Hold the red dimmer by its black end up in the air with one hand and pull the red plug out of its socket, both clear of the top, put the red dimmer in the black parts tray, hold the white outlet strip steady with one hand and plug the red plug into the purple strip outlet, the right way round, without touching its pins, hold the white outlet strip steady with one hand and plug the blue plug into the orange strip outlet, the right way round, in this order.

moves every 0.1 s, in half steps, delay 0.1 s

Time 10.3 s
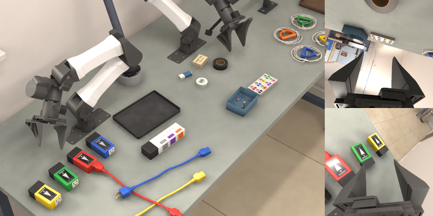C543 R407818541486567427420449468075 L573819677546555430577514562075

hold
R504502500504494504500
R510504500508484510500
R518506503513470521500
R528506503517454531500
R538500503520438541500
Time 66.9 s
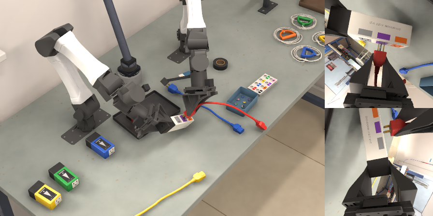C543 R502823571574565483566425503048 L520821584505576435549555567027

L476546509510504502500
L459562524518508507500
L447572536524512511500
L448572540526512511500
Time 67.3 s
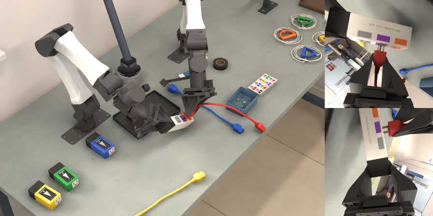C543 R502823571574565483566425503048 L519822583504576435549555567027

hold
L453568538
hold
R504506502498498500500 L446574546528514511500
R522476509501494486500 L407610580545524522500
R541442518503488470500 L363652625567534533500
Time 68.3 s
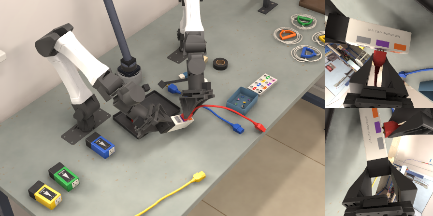C543 R502823571575564484565424503048 L515825584501577436550555567027

R575376535504476442500 L281732786634558557500
L289722784632556555500
R573382533502478446500 L297716772626554551500
R569394529500480452500 L310710751614550544500
R557418520499484462500 L346672694589542533500
R546446514497488474500 L387624630561532522500
R528474509496492488500 L433572575536520513500
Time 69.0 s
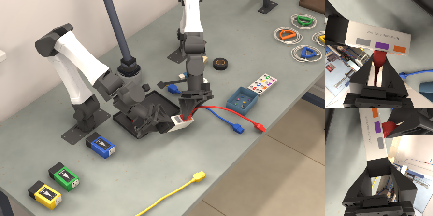C543 R502823571575564484565424502048 L514828585501578438550554568027

R508504508496496500500 L479526529514508503500
R484532509497496514500 L512492498498500498500
R465556513499498526500 L537462479486492493500
R463562515 L541452478482492493500
R467558513501498524500 L537452479
R486536509499498514500 L519470487490496498500
R500514504498498504500 L498488496496502500500
R504508504498498502500 L494492498498502500500
hold
L494492498
L496492498498502500500
hold
L500492498498502500515
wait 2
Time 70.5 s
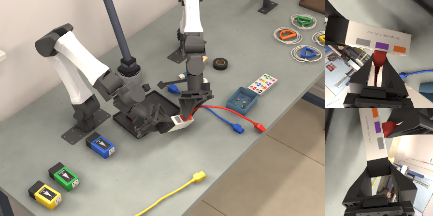C543 R502823571574565483566425502048 L517825583504576435549556567034

R502510502498498502500
L498490500
L498488510500500500500
L495484524504500500500
L492474542506500500500
L492460560510500500500
L489442574510504504500
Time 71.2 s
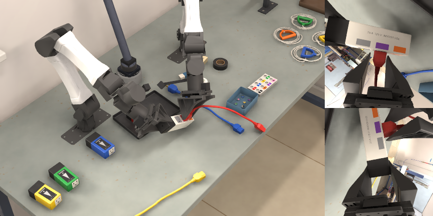C543 R502823571574565483566425502048 L517825584504576435549555567042

L489434582514508509500
L483462587526512513500
L480500595539516518503
L478522597551518522500
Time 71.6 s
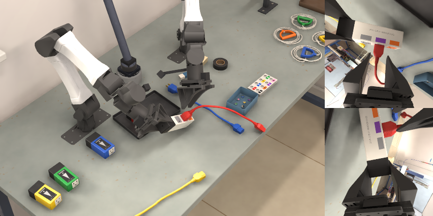C543 R502823571574565483566425502048 L517817591502577437549554568042

L482526597555520524500
L484520595557520526500
L484522595559522526503
L482526599561522528500
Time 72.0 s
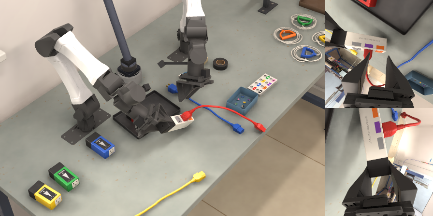C543 R502823571574565483566425502048 L515819601492588452550545574045

L480526603563522528500
L480524605561522530500
L480520603561522530503
L482520603559522530500
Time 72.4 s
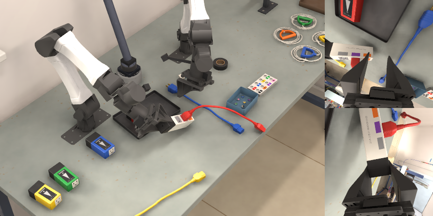C543 R502823571574565483566425502048 L514823614480595478552529580051

L484520601559520530500
L482524601557520530500
L482526597557518530503
L483530587551514528500
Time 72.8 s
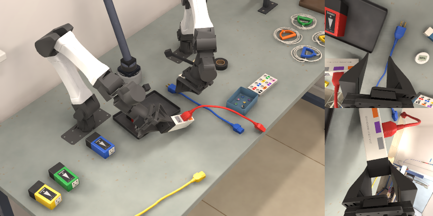C543 R502823571574565483566425502048 L513826624470595501556516581051

L483534575543512524500
L478540561533510519500
L474544551525510515500
L472536539516506511500
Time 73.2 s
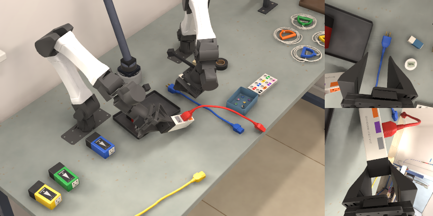C543 R502823571574565483566425502048 L511830634463591520559506580054

L475524527
hold
hold
L488506500498500504500
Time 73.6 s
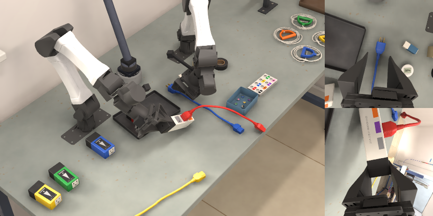C543 R502823571574565483566425503048 L509833639461588528561502579054

hold
hold
L488510506
L484518511
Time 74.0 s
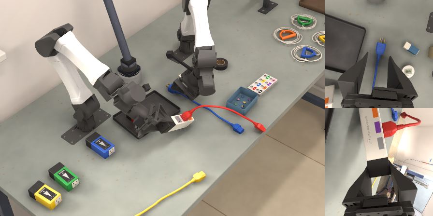C543 R502823571574565483566425503048 L509834639461588528561502579054

L479528517
L475534519
L473536515
L476534509492498502494
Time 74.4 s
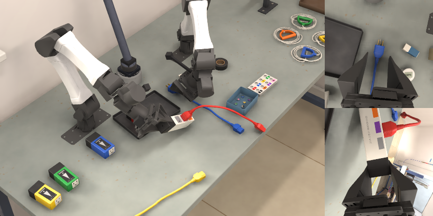C543 R502823571574565483566425503048 L507837641461587530561501579054

L478528503
L480520499
L482512495
L484506493
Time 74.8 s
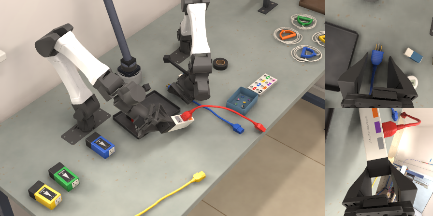C543 R502823571574565483566425503048 L505842644461587531562500579054

hold
hold
hold
hold
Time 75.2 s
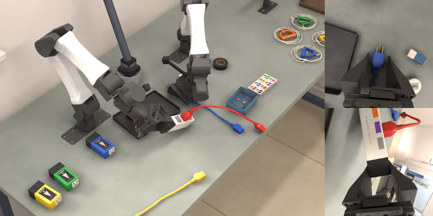C543 R502823571574565483566425503048 L504844644461587529562501579048

hold
hold
L492492496496498502460
R500510500 L492492498496498502460
L492492498496498502460
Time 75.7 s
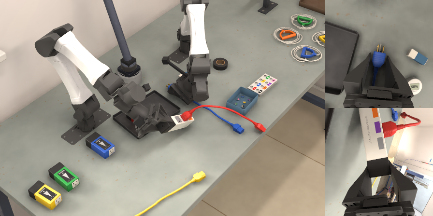C543 R502823571574565483566425503048 L504844644461587529561501579030

hold
L492480500498498502500
L492460504502498502500
L496438504
L502416498498498498500
L511404484490496494500
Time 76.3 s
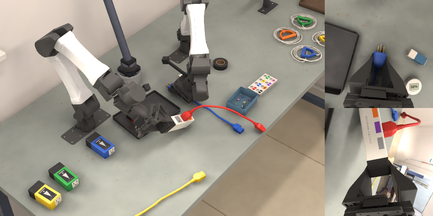C543 R502823571574565483566425503048 L504844644461587530561501579027

L521406467478494489500
L532418451469490483500
L539438435461488478500
L545450420453484476500
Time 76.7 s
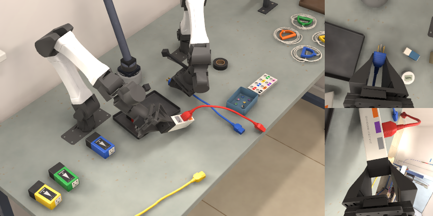C543 R502823571574565483566425503048 L505834641462589524561505579027

L552456406447482474500
L556454394441480472500
L558450386437478472500
L560448388435478469500
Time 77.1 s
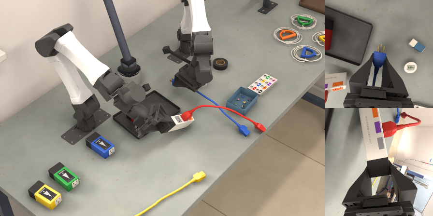C543 R502823571574565483566425503048 L510829634468595507557513581027

L560454396437478470500
L560456400439478470500
L560456398439476470500
L560458400439476472500
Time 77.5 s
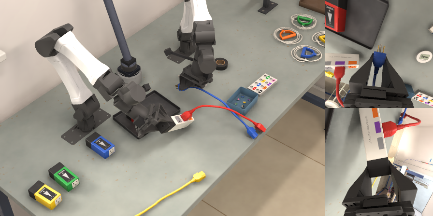C543 R502823571574565483566425503048 L516824622479596482553527580027

L562458398437476472500
L564454394435476471500
L564446392433476471500
L560440392433476471500
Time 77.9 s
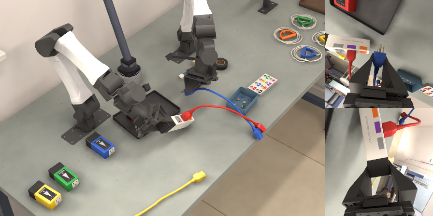C543 R502823571574565483566425503048 L521821611491591461550539577027

L552440398435478473500
L548454408445482476500
L541478420457484480500
L537492427467488485500
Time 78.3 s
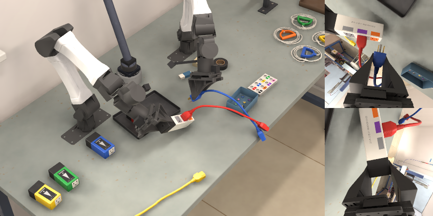C543 R502823571574565483566425503048 L527818601502581441549550571027

L535494431472490487500
L530498439
L524508449
hold
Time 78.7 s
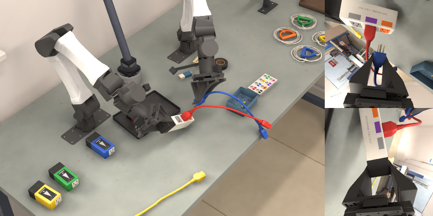C543 R502823571574565483566425503048 L530816593508573432550556566027

hold
hold
L515486475
hold
